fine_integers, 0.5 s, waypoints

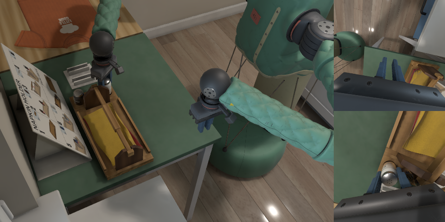R 843 -54 71, 0 0 -100, 81 59 0, 40. L 655 357 183, 1 -1 -100, 100 1 1, 16. Base. Camera 1145 902 1129, -34 -54 -77, -88 46 6
84321,-5396,7102,14286,27979,-25,4038,65459,35659,18286,22057,22260,-3,1591,0,0,0

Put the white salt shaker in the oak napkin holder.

84381,-5418,5354,14282,27965,-9,3057,65419,35669,18313,22049,22253,-5,1591,1,2,4
